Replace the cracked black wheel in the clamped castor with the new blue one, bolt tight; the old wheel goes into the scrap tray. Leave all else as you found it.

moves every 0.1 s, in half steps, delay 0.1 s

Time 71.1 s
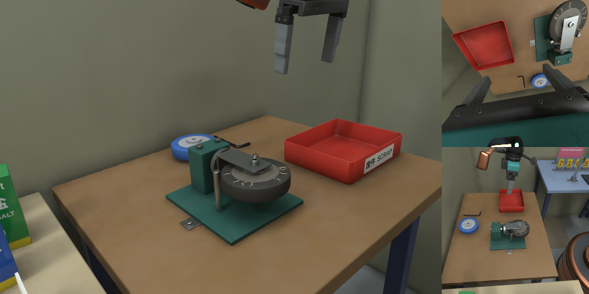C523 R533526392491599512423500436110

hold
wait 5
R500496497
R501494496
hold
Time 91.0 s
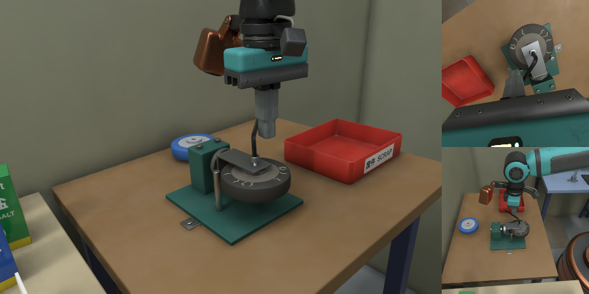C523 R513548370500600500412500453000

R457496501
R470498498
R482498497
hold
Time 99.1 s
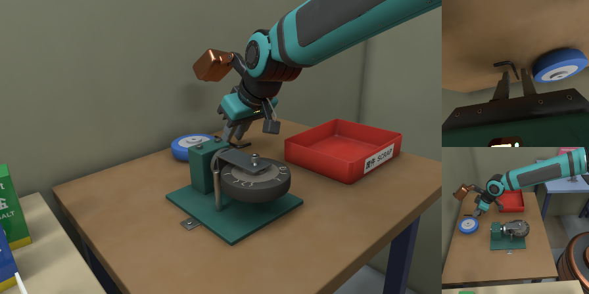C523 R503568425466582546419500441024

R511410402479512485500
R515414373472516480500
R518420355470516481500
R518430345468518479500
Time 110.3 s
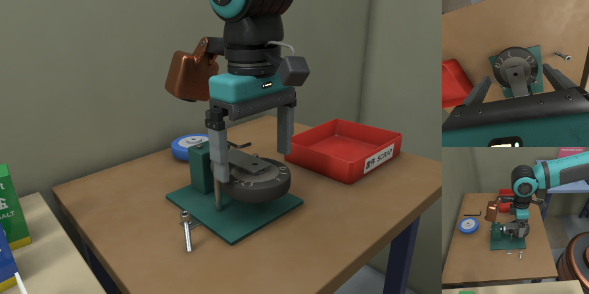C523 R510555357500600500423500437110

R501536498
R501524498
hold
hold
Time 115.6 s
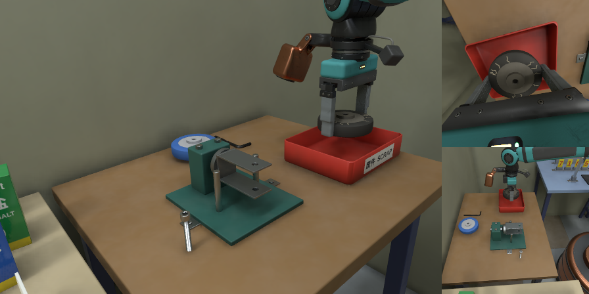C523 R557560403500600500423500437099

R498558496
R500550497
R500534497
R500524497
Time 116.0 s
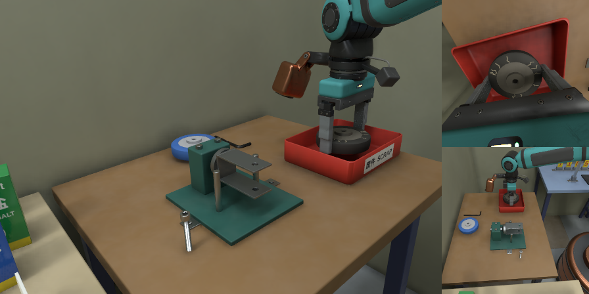C523 R557569403500600500423500437099

hold
R500506497502500501511
hold
hold
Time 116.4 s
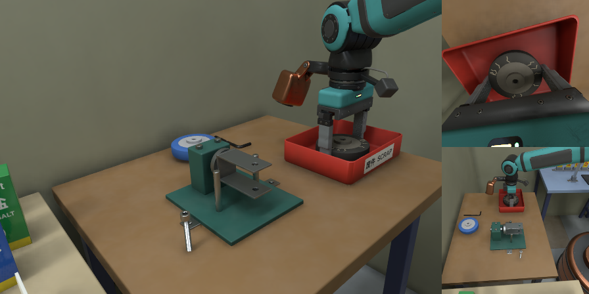C523 R557571403500600500423500437110

R501498498500500500500
hold
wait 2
R500482497
R497468498
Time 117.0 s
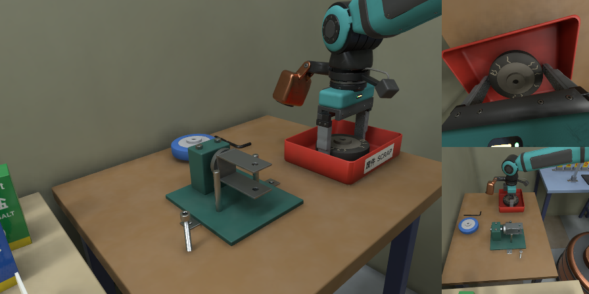C523 R557571403500600500423500437110

R494450498500494500500
R488442499500486500500
R470438503500466500500
R447438509500444500500
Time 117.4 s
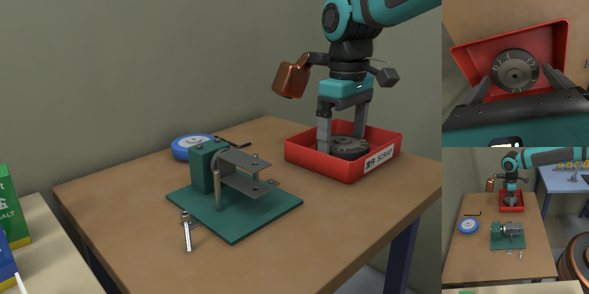C523 R555564403500600500427500432110

R416440514500420500500
R394444517500404500500
R376452519500394500500
R367458520500390500500
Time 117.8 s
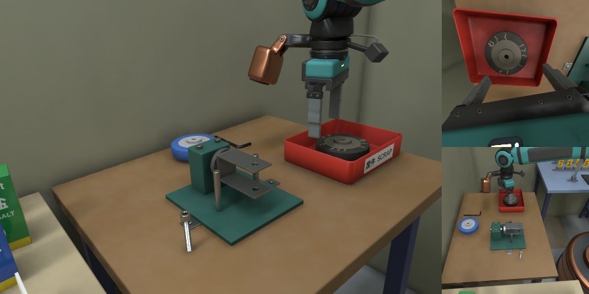C523 R543556405500600500458500409110

R363468522500390500500
R360476523500390500500
R359486524500390503500
R358494523500390503500
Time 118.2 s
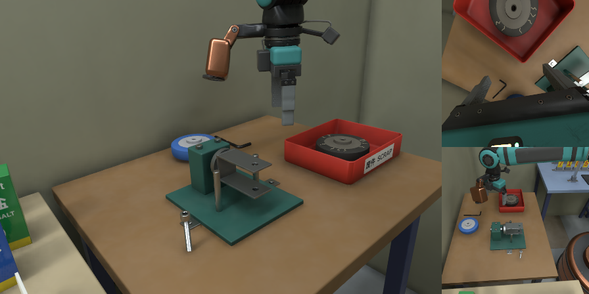C523 R522551409501600500516500401110

R359504524500388503500
R360514523500388500500
R366524522500388500500
R377534520500392500500
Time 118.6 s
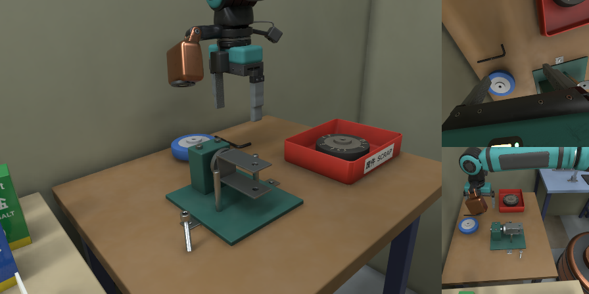C523 R501552413500600500569500428110

R398540515500406500500
R425542512500424500500
R454542506500450500500
R476538502500472500500
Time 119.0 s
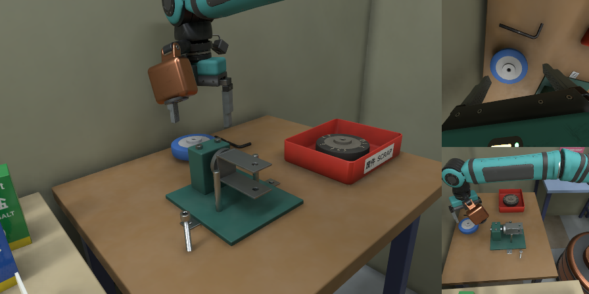C523 R485559416500600500595500470110

R491526499
R497514498
hold
hold
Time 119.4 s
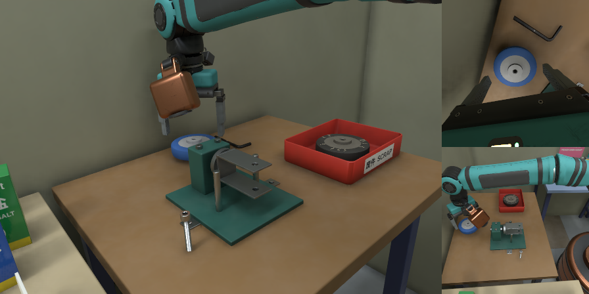C523 R483563416500600500598500478110

hold
hold
R501496498
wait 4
R503498500
hold
hold
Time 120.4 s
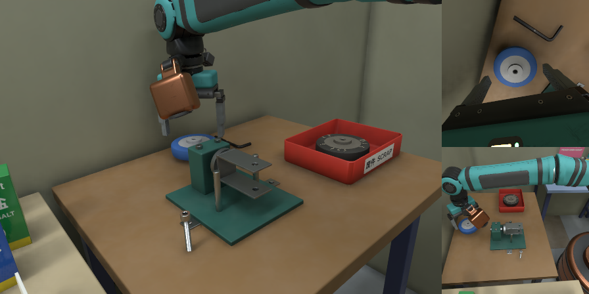C523 R483563417500600500598500478110

hold
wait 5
R501506498
R498516499502498501500
R498530499
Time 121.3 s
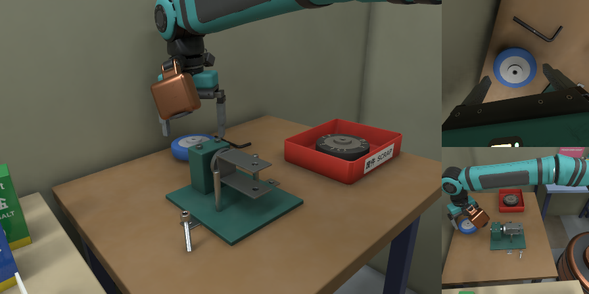C523 R483564417500600500598500478110

R498538499
R501540498
R501534498
R501524498
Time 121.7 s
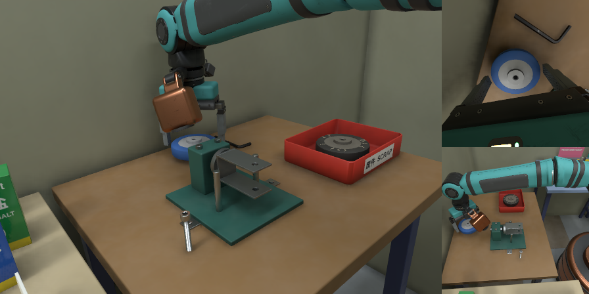C523 R483571417500600500598500479110

hold
hold
hold
R501496498500500500479
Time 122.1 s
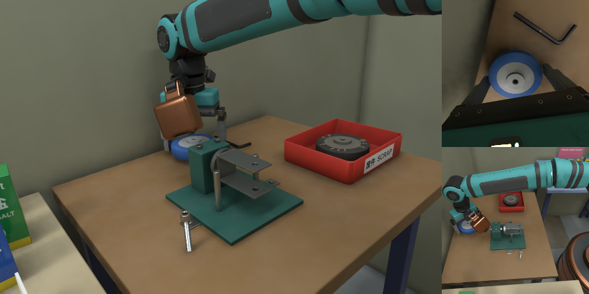C523 R483572417500600500598500479110

hold
hold
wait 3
R501482498500502500500
R501466496500504500500
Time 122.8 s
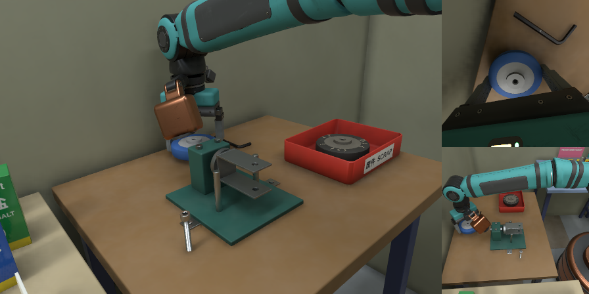C523 R483572417500600500598500478099

R508440486499514502500
R517418470499528502500
R531402443497550500500
R545396417496568502500
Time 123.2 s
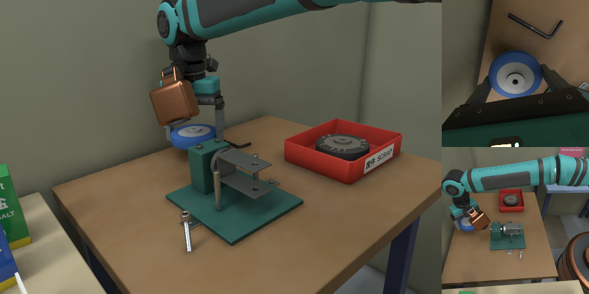C523 R485560412499600499593500463099

R558406396496580502500
R565418382496586502500
R571434374496588502500
R572446369496590505500
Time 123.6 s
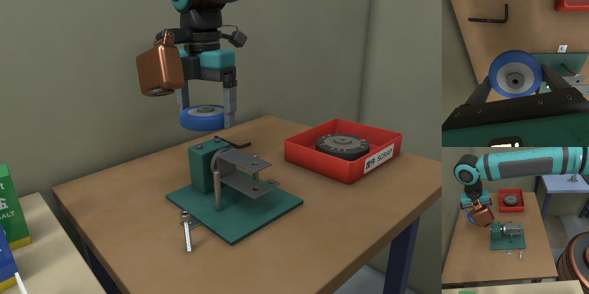C523 R494549397498600498571500430099

R574458366496592505500
R575466364498592506500
R575478364498592506500
R575490364498592506500
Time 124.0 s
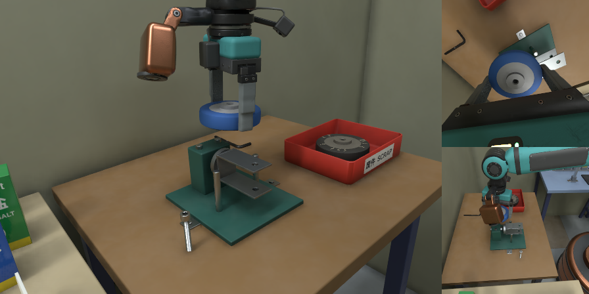C523 R505544376494600499529501404099

R574502366498594506500
R574516366499596504500
R571530371499598504500
R566546377501598506500
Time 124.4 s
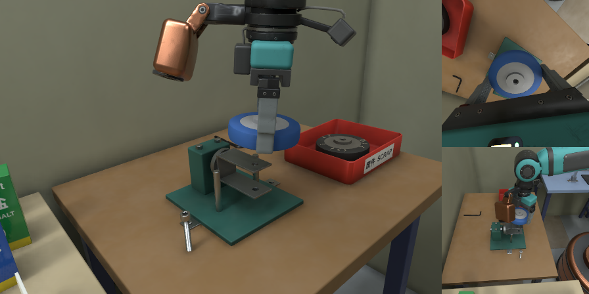C523 R516546356492600502478500402099

R556562395502596504500
R542574417502590504500
R519572452503574502500
R497560488502558504500
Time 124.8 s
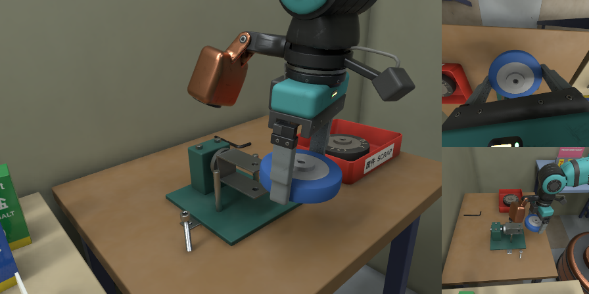C523 R524556342492599508434500425099

R476538520502536501500
R462518539
R460504545500508500500
R465496541
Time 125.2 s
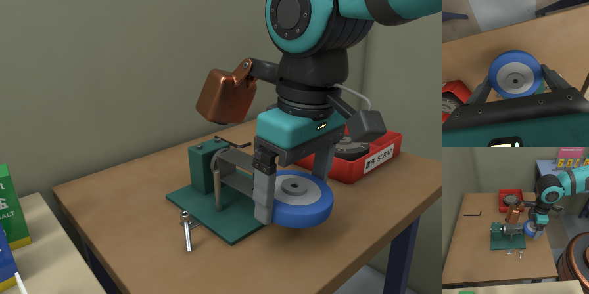C523 R519562346493599509423500436099

R477494528
hold
hold
hold
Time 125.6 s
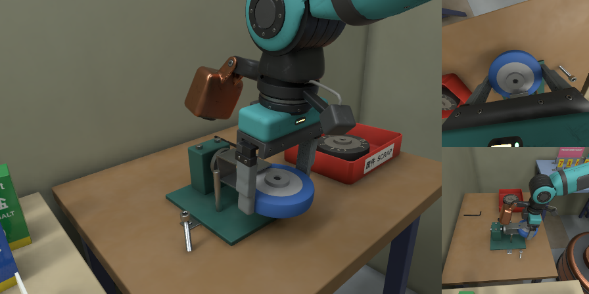C523 R516561350492599509423500436099

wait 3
R499496502
R496496505
R494496508
R494498508
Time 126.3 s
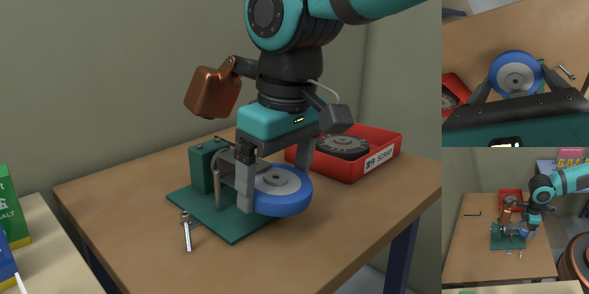C523 R516561351492599509423500436099

R495498506
R495500506
R493500507498500499500
R491498509494500495500
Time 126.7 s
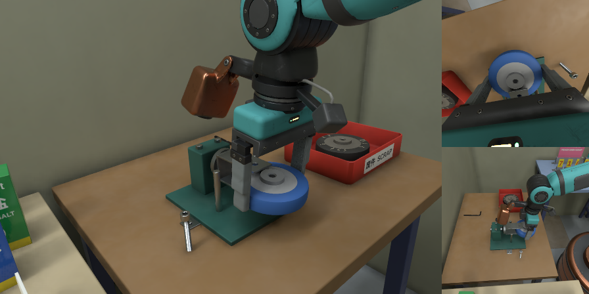C523 R515561352493599509423500436099

R490496510490500490500
R487496515487500488500
R486496517488500489500
R483496520490500493500
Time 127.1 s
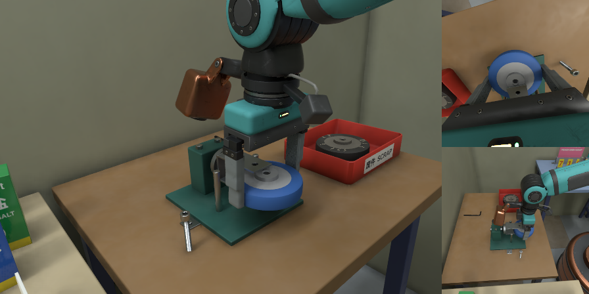C523 R513561354498600503423500436099

R485496521494500495500
R487496518
R492498511
hold
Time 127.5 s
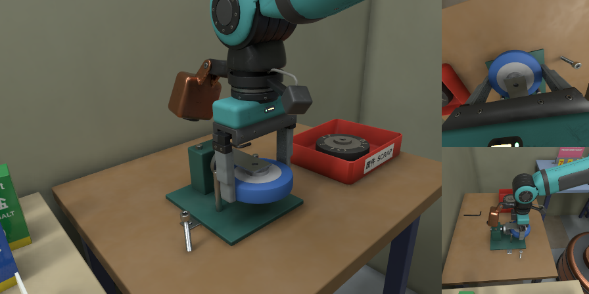C523 R511561357500600500423500436099

hold
hold
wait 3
R501498498500500500511
hold
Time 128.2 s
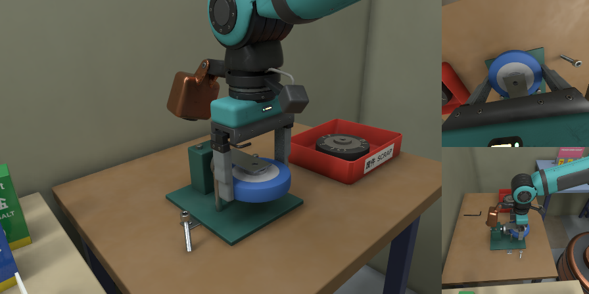C523 R510561357500600500423500436110

hold
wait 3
R501484498
R501468498
R498446496
